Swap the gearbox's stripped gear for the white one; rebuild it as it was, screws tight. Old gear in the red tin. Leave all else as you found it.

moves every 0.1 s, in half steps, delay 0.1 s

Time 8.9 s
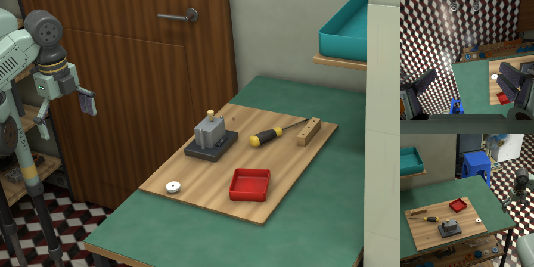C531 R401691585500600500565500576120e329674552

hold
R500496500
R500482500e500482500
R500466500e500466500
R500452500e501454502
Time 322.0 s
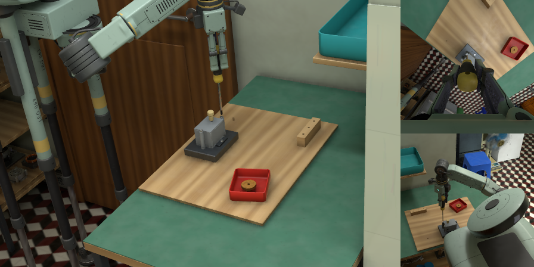C531 R490687644500600500530500404031e414660609

R496500505500374500500e498498501
R495500503500376500500e494494501
R495498503500374500500e499502498
R495500503500376500500e499502498
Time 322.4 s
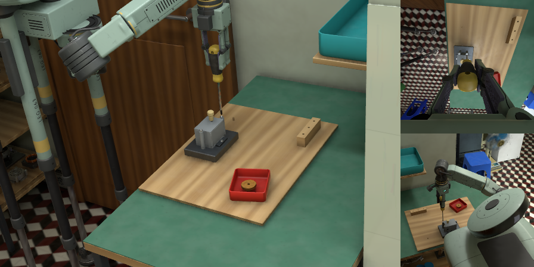C531 R489687645500600500593500464031e413659609

R496500500500374500500e496504497
R493500499499376498500e495502498
R495500498500376500500e493498499
R496500497498374501500e493496499
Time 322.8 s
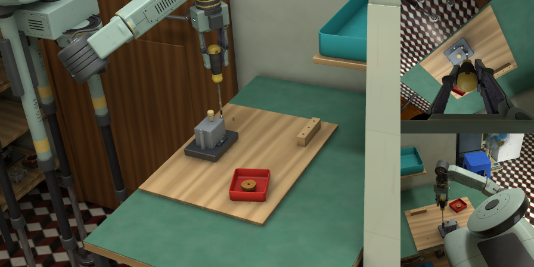C531 R488687645500600501587499549031e413660609

R496498497498382501500e495500498
R498498497500426500500
hold
R500500500500496500500
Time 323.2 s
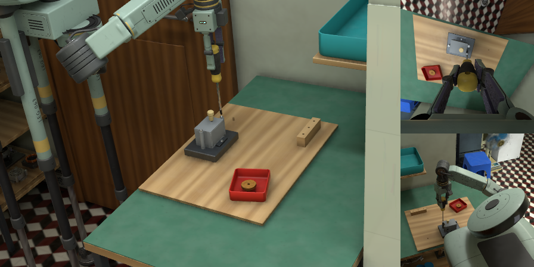C531 R487687644500600500528500596031e412660608

hold
R500500500
R500504500
R500508500
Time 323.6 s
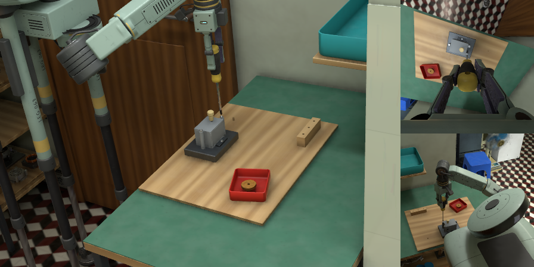C531 R487687644500600500526500596031e412661608

R500510500
R500508500500506500500
R501506502500538500500
R501506502500572500500e478466510
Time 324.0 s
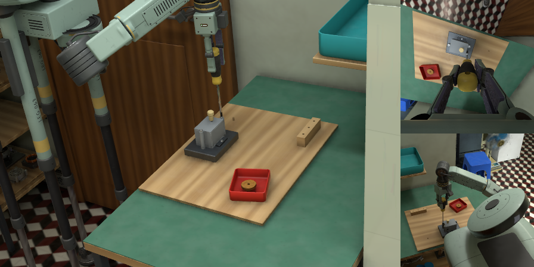C531 R488688644500600500528500596031e412661608

R502508503500590500500
R504508503500596500500
R504508503500596500500e491482509
R504508503500592500500e497490506
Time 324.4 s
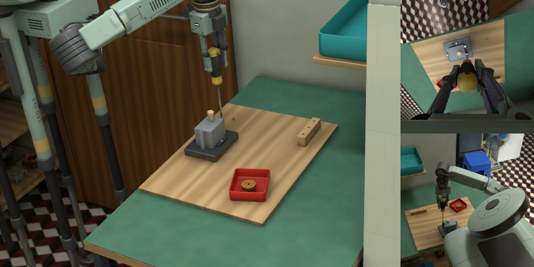C531 R488689645501600500576500565031e408654611

R504508503500578500500e499496503
R506508499501564502500e505506497
R504508495503552501500e503506496
R501508497502550499500e498498501
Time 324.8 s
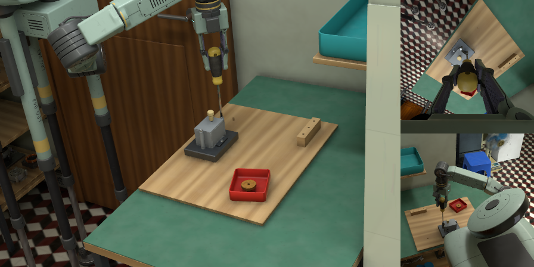C531 R489689645500600500599500513031e409652612

R503508501500552500500e503508496
R503508501500552500500e505508497
R506508499501552502500e501498502
R504508500500552500500e499502498
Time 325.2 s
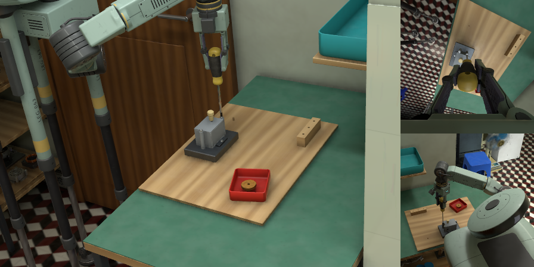C531 R489689645500600500597500477031e409653611

R503508498500552500500e503512494
R503508496502552499500e498504497
R503508496502554499500e490492503
R503508498500552500500e494496501
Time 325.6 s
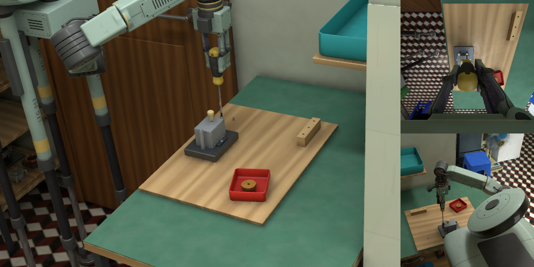C531 R490689645500600500583500444031e409653611

R502508499500540500500e503508496
R502508499500528500500e503514494
R502508499500522500500e500508496
R500500500500494500500e498498501
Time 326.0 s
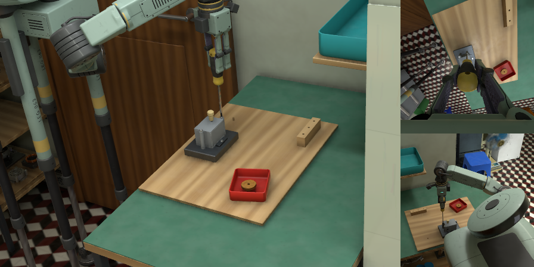C531 R490689644500600500564500424031e410653612

hold
hold
hold
hold
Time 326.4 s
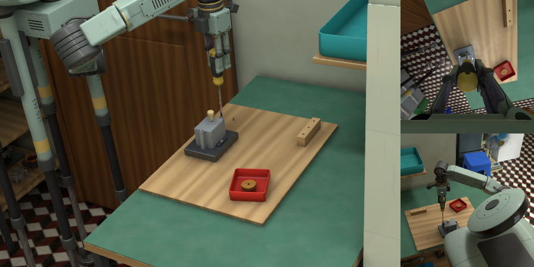C531 R490689644500600500566500425031e409652612

R500494500
R500488500
R500488500
R500490500
R500480500500502500500
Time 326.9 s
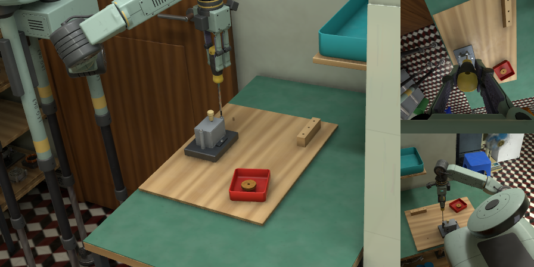C531 R490687644500600500566500425031e409652612

R503468501500506500500
R510468501502518499500
R518476504503536496500e512494505
R529494502506564494500e516506500
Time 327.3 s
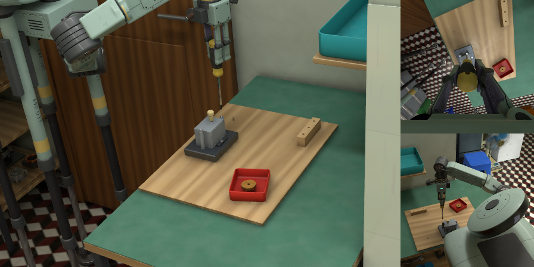C531 R491682645500600501562500421031e410649614

R539508504510586492500e521520493
R546516504512596493500e522520495
R546514509512598493500e524522494
R546514509513598495500e520518496
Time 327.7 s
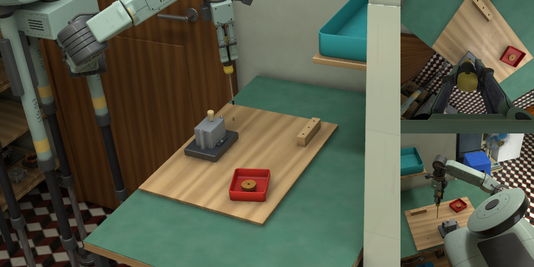C531 R498682645506600505512504401031e414652613

R545514507516598496500e520520496
R548514503520598498500e519516497
R544514505521600497500e519524494
R543514508522600499500e517516497
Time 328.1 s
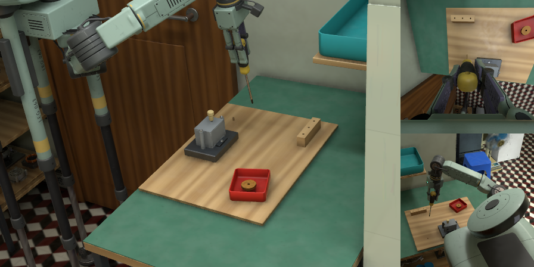C531 R508685647513599510445515418031e419655613

R545514507523596501500e520526496
R549514505527598503500e520518498
R545516507529596502500e519522497
R544514505530594504500e517524497
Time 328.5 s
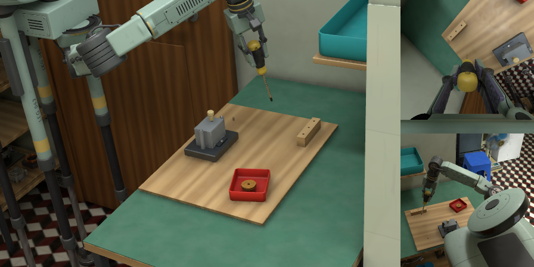C531 R517688648521597514406524477031e424660612

R544514505532594505500e516516500
R544514505533594507500
R542516506534592508500
R540526505532580508500
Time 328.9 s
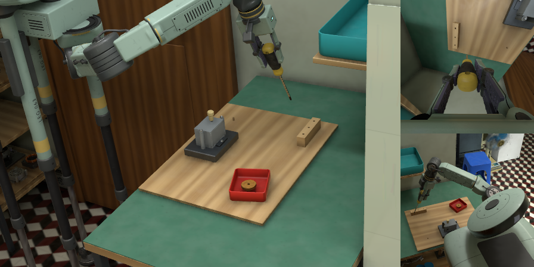C531 R527692649528594519413517546031e427662612

R534538504527566508500
R519554501518540504500
R505564502507518501500
R498560501
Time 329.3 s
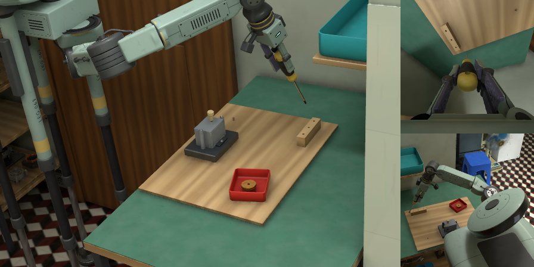C531 R534699650533592522443500582031e428663612

R498548501500500500500
R500538500
R498534497e501522493
R487528489497500504500
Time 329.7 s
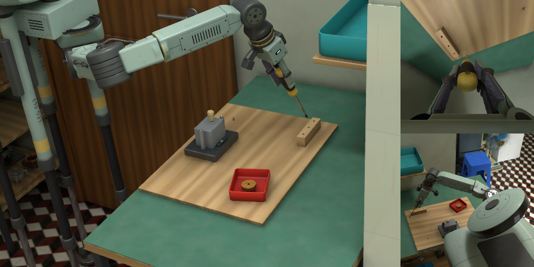C531 R533710650534591522445500583031e427668610

R476522481494500510500
R465532474491500517500
R462538473489500517500
R460544474489498517500
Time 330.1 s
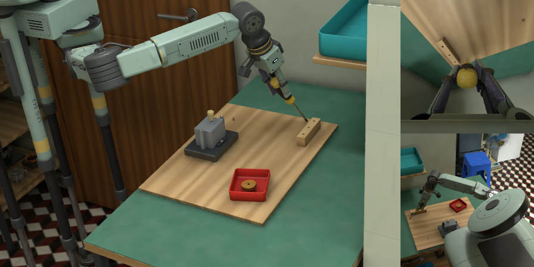C531 R529715647529594519445500584031e425669609

R463548479487498518500
R467552482487500518500
R470554480489500517500
R474554482489500517500
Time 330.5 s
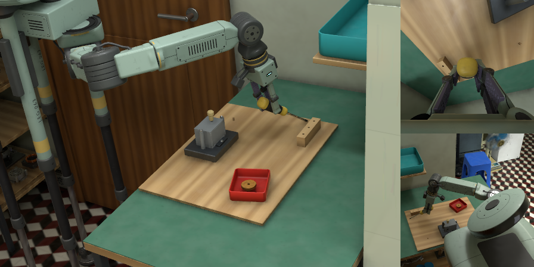C531 R522725642519598512445501583031e424668609

R479554487489500517500
R484546493490500515500
R487538493492500511500
R492532493494498510500
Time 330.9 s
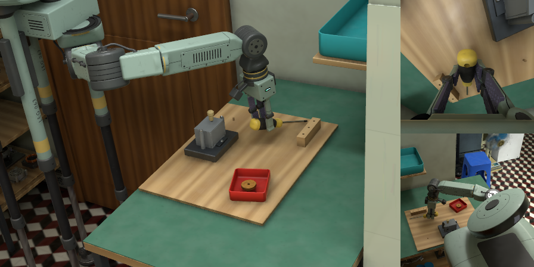C531 R517735639508600505445500584031e426669609

R495528496494498510500
R495530496494500510500
R495526498495500507500
R496516497
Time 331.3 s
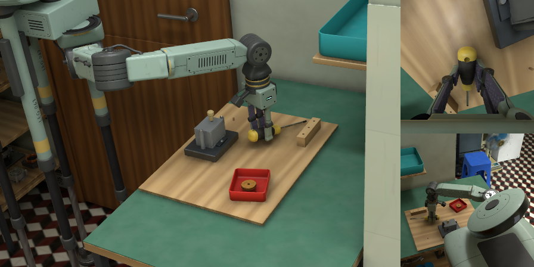C531 R516742638502600501445500583031e429671610

R500506500497498504512
hold
R500500500499500503500
hold
